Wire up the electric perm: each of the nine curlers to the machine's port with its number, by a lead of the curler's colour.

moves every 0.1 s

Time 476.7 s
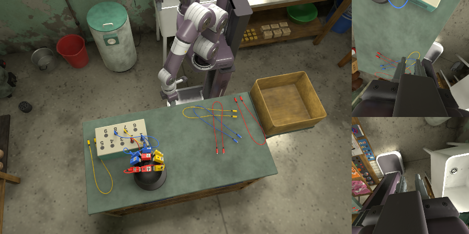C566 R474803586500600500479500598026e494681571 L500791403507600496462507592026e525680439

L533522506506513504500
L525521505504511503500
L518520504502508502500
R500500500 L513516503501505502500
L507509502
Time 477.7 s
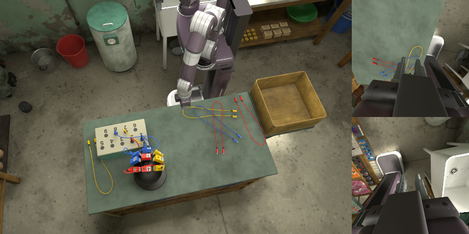C566 R474803586500600500479500598026e494681571 L514803405500600502479498598026e529684434

B498496522
B497493533
B497491544
B496489553
B496487562
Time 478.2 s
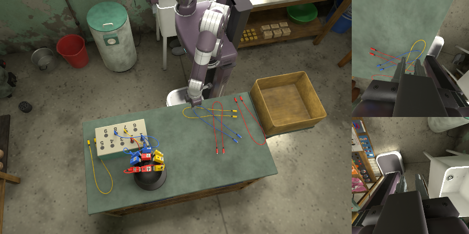C566 R464803580500600500466500594026e486681568 L529803406500600502466498594026e539684436

B496486568
B495485573
B495484577
B495484579
B495484579
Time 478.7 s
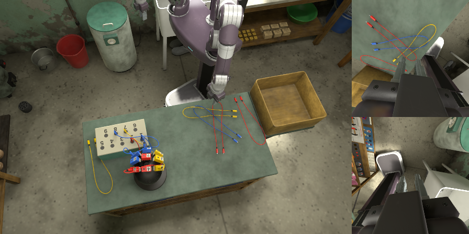C566 R448803564500600500441500581026e472681558 L557803414499600502441498581026e559684446

B495484575
B495485571
B495486567
B496488560
B497490550
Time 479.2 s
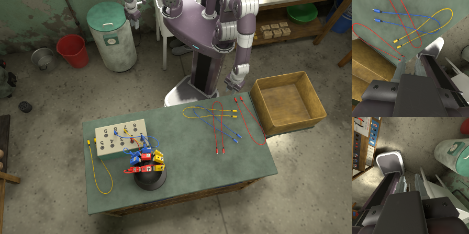C566 R437803545500600500422500563026e462681545 L581803429498600501422498563026e575684460

B497492540
B498494529
B499496519
B500499508
B501501507
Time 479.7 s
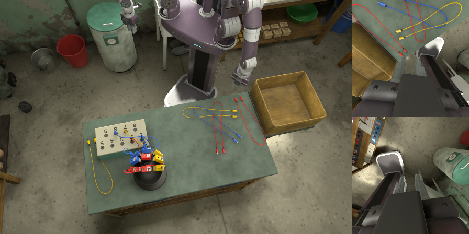C566 R434803537500600500416500555026e459681540 L589803436498600501416498555026e580684466

B502501516
B504502529
B507503540
B509504550
B510504558
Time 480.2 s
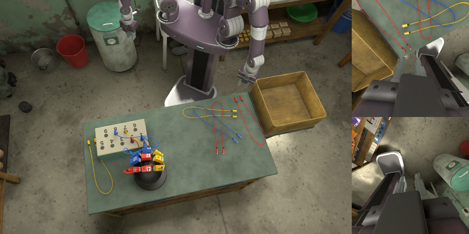C566 R433803521500600500410500545026e458681527 L600803439498600501411498545026e587684468

B511505565
B512506572
B512507577
B512506578
B513506578
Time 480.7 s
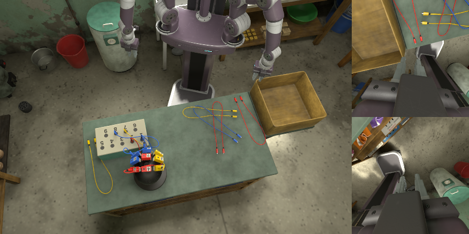C566 R439803486500600500402500519026e462681498 L621803451498600501402498519026e601684476

B513506578
B512506575
B511506570
B511505564
B509504556
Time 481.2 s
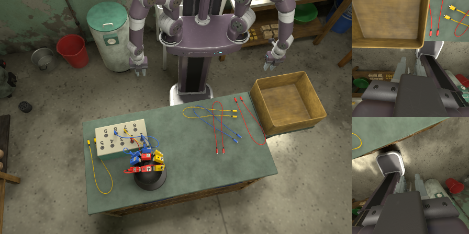C566 R455803453500600500400500492026e473681471 L639803469498600500400498492026e613684487

B508504546
B506503536
B504502525
B502501513
hold
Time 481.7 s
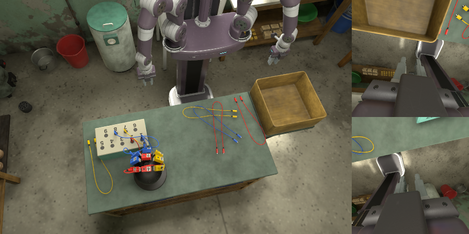C566 R464803440500600500402500480026e480681460 L646803478498600500402498480026e618684493

hold
hold
hold
hold
R506501496500497500518
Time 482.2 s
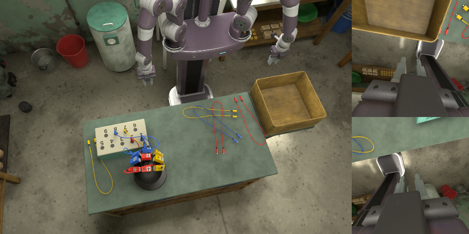C566 R464803440500600500402500479026e480681460 L646803478498600500402498480026e618684493

R511504493501493501500
R516506489501487502500
R521506485502480503500
R527507481502474504500
R532509478502470504500
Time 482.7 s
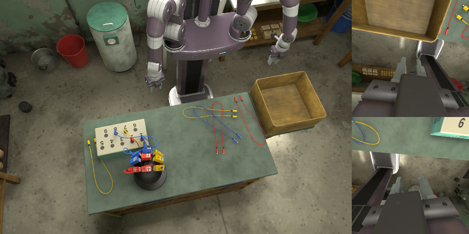C566 R476807432494600503415496447044e486683454 L646803478498600500402498480026e618684493

R536510475502469505500
R538511474502469505500
R540511474502469505500
R542511473502468506500
R542511471501468507500
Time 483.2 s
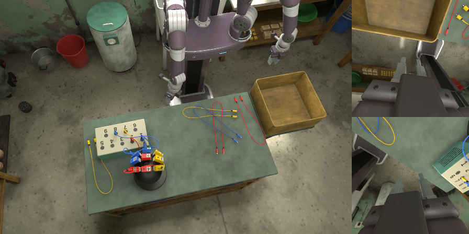C566 R498813418481598500460492409044e504691445 L646803478498600500402498480026e617684493

R543512470500468507500
R544512470499469507500
R544512470499469507500
R544512470498469507500
R544512470498469508500
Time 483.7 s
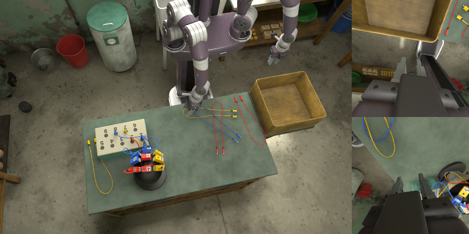C566 R522820403470594485517490402044e523702439 L646803478498600500402498480026e617684493

R545513469497469508500
R545514469496469508500
R544514469495469508500
R543514469494469508500
R543516469494468508500
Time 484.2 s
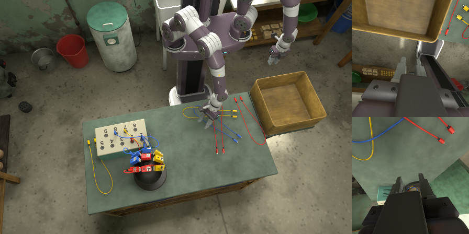C566 R546829387470587461569491428044e539716437 L646803478498600500402498480026e617684493

R542517470493469508500
R540518470492469507500
R539519471491469506500
R537522472491469506500
R535524473491470506500
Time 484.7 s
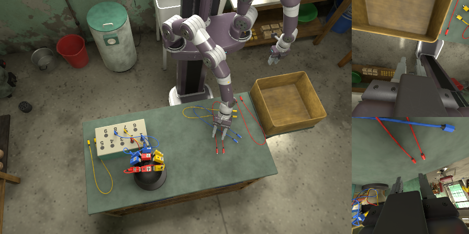C566 R567840371488577437597497477044e547735436 L646803478498600500402498480026e617684493

R529525475491473505500
R522526479492478503500
R513525485495487501500
R506522490
R502512494
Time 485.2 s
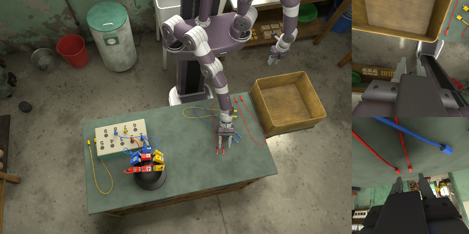C566 R576854363502571430600501503044e547755435 L646803478498600500402498480026e617684493

hold
hold
hold
R499500499500501500482
R500502498
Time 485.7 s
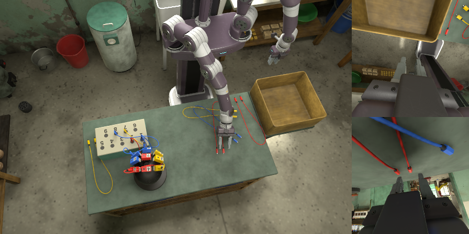C566 R576854362501571429600500502028e547757434 L646803478498600500402498480026e617684493

R500504497500500499500
R500503496
R499503497
R500503497
R500503497
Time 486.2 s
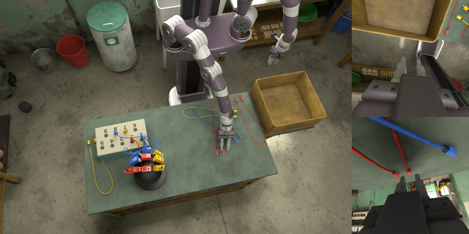C566 R577857360502571430600500502026e547760434 L646803478498600500402498480026e617684493

R499503499
R499503500
R499504501
R499504501
R499503501
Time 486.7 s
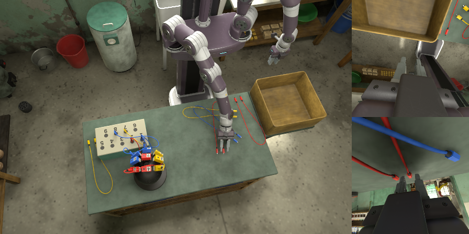C566 R577859360502571430600500502026e547763433 L646803478498600500402498480026e617684493

R500503500
R500503500
R499504501
R499503501
R499504501
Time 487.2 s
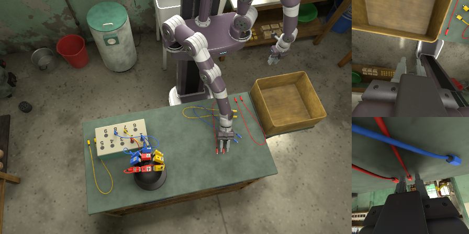C566 R577861360502571429600500502026e547765434 L646803478498600500402498480026e617684493

R499499501
hold
hold
hold
hold
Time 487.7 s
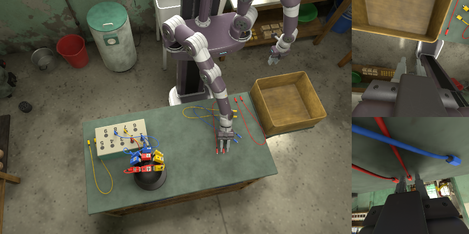C566 R577861360502571429600500502026e547765434 L646803478498600500402498480026e618684493

hold
R499499500500500500474
hold
hold
hold
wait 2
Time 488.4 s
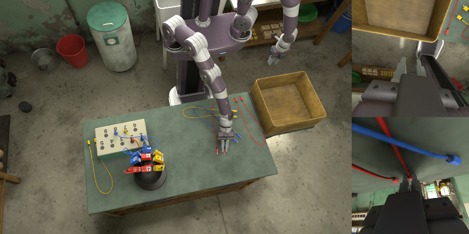C566 R577861360502571429600500503011e547765433 L646803478498600500402498480026e617684493

R500487503
R503474506500501499500
R511462510501503497500
R521457513502505494500
R536459517504507490500
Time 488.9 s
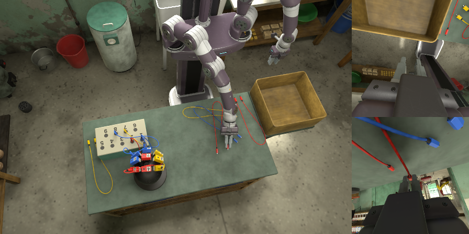C566 R582847363503572430600495499011e550751435 L646803478498600500402498480026e618684493

R549464519505510487500
R557468521506512485500
R559470522507512483500
R554465525507512482500
R543458527507512481500
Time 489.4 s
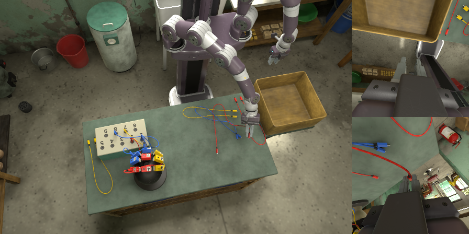C566 R611829375510577437592469476011e562739442 L646803478498600500402498480026e617684493

R522448528507513481500
R501439527507513481500
R483438525507513482500
R473439523508513483500
R467441521508513483500
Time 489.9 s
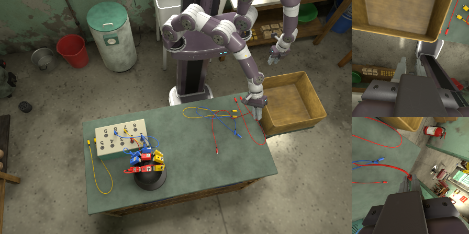C566 R612798388523579443568445451011e553708451 L646803478498600500402498480026e617684493

R464443519507513484500
R464443517507513484500
R464442516507513484500
R465441514507512484500
R468439511507512484500
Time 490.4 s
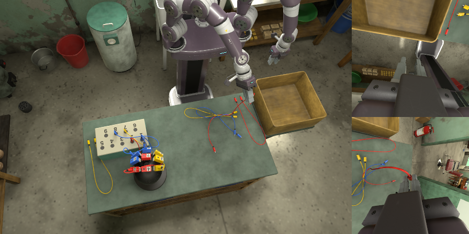C566 R594767396535577447535436432011e529682464 L646803478498600500402498480026e618684493

R472440507507512484500
R477441503506511485500
R480438500506511486500
R483435497506511486500
R485432495506510486500
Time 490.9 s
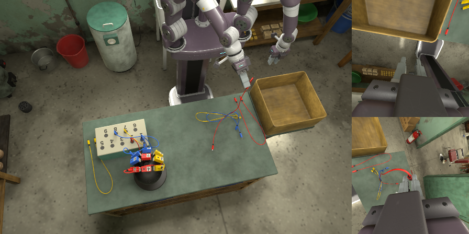C566 R582734397545572447502440420011e511667475 L646803478498600500402498480026e618684493

R487432494505510486500
R490438493504509488500
R492445493503507491500
R494457494
R496469495
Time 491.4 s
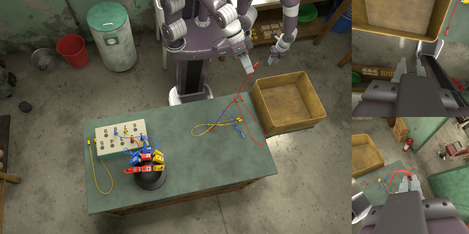C566 R578703394550567446480447417011e505664481 L646803478498600500402498480026e618684493

R497483497
hold
hold
hold
hold
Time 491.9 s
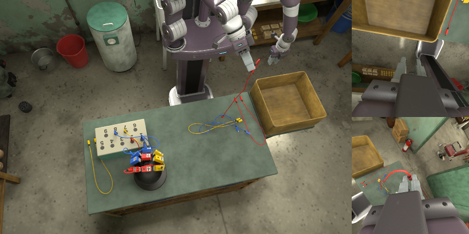C566 R577699393550567445480447417011e505664480 L646803478498600500402498480026e618684493

hold
hold
hold
hold
hold
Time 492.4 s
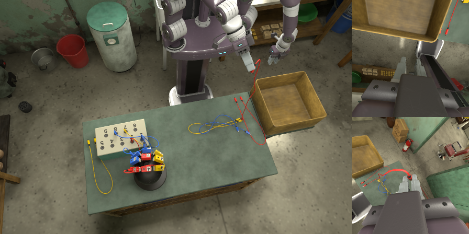C566 R577699393550567445480447417011e505664480 L646803478498600500402498480026e618684493

hold
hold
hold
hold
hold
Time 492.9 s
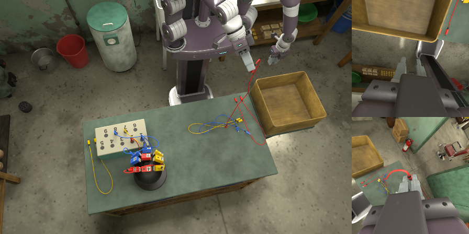C566 R577699393550567445480447417011e505664480 L646803478498600500402498480026e618684493

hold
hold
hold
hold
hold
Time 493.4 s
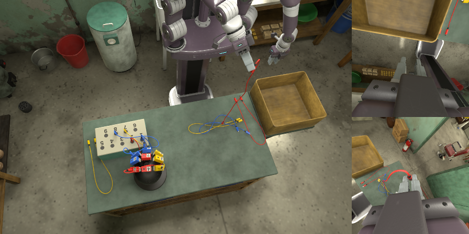C566 R577699393550567445480447417011e505664480 L646803478498600500402498480026e618684493

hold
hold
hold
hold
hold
